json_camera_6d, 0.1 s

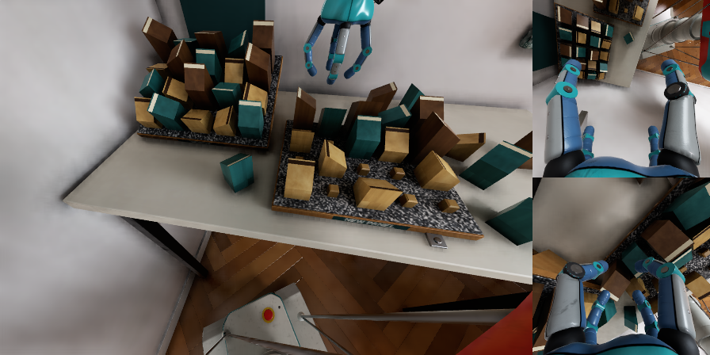R 130 -214 355, 0 64 77, -19 76 -63, 52, tips 0 -33 123, 33 0 123, 0 33 123, -33 0 123. L -157 -350 -12, 0 64 77, 76 50 -42, 126, tips 0 73 123, 73 0 123, 0 -73 123, -73 0 123. Base. Head -23 50. Camera 281, 0 -64 -77
{"right": {"position": [0.130, -0.214, 0.355], "rotation": [0.982, 0.143, -0.120, -0.187, 0.756, -0.627], "gripper": 0.052, "thumb": [0.000, -0.033, 0.123], "index": [0.033, 0.000, 0.123], "middle": [0.000, 0.033, 0.123], "ring": [-0.033, 0.000, 0.123]}, "left": {"position": [-0.157, -0.350, -0.012], "rotation": [0.648, -0.584, 0.489, 0.761, 0.497, -0.417], "gripper": 0.126, "thumb": [0.000, 0.073, 0.123], "index": [0.073, 0.000, 0.123], "middle": [0.000, -0.073, 0.123], "ring": [-0.073, 0.000, 0.123]}, "base": [0.000, 0.000, 0.000], "head": [-0.397, 0.871]}

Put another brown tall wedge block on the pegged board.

{"right": {"position": [0.139, -0.217, 0.358], "rotation": [0.983, 0.141, -0.121, -0.186, 0.756, -0.628], "gripper": 0.052, "thumb": [0.000, -0.032, 0.123], "index": [0.033, 0.000, 0.123], "middle": [0.000, 0.033, 0.123], "ring": [-0.033, 0.000, 0.123]}, "left": {"position": [-0.158, -0.350, -0.012], "rotation": [0.647, -0.585, 0.490, 0.763, 0.495, -0.416], "gripper": 0.126, "thumb": [0.000, 0.073, 0.123], "index": [0.073, 0.000, 0.123], "middle": [0.000, -0.073, 0.123], "ring": [-0.073, 0.000, 0.123]}, "base": [0.000, 0.000, 0.000], "head": [-0.396, 0.870]}
